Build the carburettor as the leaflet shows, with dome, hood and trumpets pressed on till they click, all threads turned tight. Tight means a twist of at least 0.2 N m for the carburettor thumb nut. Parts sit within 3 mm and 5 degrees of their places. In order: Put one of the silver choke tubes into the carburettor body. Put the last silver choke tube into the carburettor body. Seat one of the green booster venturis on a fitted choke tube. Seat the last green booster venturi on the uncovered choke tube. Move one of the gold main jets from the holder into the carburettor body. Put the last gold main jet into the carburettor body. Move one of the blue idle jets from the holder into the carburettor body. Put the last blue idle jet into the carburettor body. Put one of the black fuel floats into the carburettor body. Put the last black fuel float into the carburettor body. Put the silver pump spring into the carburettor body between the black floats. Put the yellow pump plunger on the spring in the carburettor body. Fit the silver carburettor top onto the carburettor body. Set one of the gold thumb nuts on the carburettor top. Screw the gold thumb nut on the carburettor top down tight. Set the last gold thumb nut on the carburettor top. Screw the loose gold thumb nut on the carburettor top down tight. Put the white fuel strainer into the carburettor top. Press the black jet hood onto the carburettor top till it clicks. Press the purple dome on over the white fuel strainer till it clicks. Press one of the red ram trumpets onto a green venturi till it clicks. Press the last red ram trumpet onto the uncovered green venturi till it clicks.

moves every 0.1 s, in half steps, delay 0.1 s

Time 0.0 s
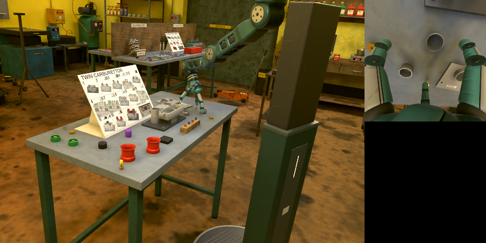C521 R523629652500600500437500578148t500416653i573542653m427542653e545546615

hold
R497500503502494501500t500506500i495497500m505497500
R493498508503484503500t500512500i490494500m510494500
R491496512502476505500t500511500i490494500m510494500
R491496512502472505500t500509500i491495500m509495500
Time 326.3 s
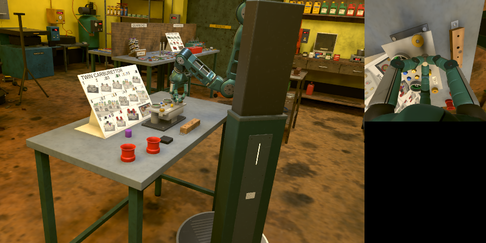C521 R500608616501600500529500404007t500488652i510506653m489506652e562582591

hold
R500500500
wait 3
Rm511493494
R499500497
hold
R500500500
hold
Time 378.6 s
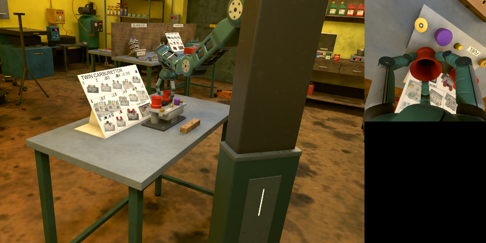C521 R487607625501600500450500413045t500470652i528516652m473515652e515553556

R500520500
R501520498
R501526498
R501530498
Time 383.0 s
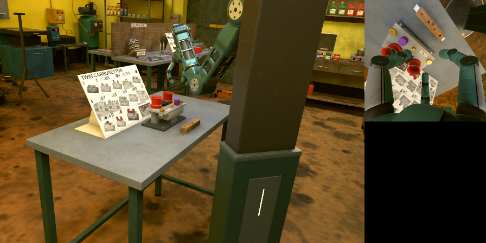C521 R502579595500600500476500403068t500458653i537521652m464521652e525568541

hold
hold
hold
hold
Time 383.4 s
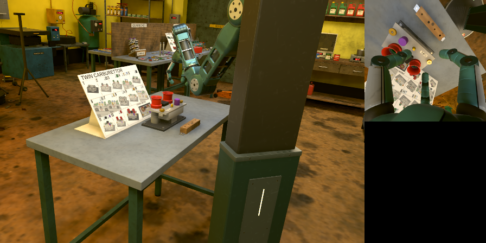C521 R502579595500600500476500403068t500458653i537521652m464521652e525568541

done
